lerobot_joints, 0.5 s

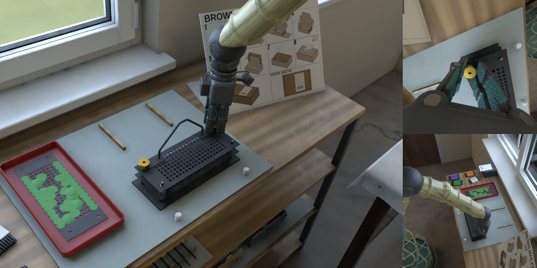R joints 148 6 -10 111 1 -35 128, 682 -350 90, 1 1 -100, -63 78 0, 24. Torso joints 524. Base. Camera 283 406 798, 37 -65 -66, -82 -57 9
{"j1.pos": 147.8, "j2.pos": 6.2, "j3.pos": -10.3, "j4.pos": 111.4, "j5.pos": 1.4, "j6.pos": -35.3, "j7.pos": 127.6, "grip.pos": 21, "t1.pos": 523.6, "forward.pos": 0.0, "left.pos": 0.0, "turn_left.pos": 0.0}

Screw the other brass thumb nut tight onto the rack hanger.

{"j1.pos": 147.8, "j2.pos": 6.3, "j3.pos": -10.3, "j4.pos": 111.3, "j5.pos": 1.4, "j6.pos": -35.4, "j7.pos": 127.7, "grip.pos": 32, "t1.pos": 523.5, "forward.pos": 0.0, "left.pos": 0.0, "turn_left.pos": 0.0}
